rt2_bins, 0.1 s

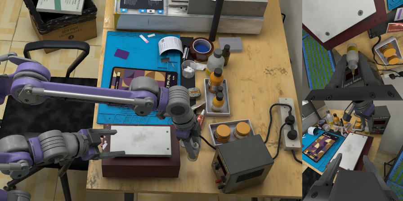R 489 92 196, 67 43 -60, 40 -90 -19, 60. L 735 128 112, 31 -13 -94, 37 93 0, 33. Camera 560 -623 1455, 2 57 -82, 100 3 4

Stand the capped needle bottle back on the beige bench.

0 122 126 130 127 127 120 62 130 127 119 128 128 129 168
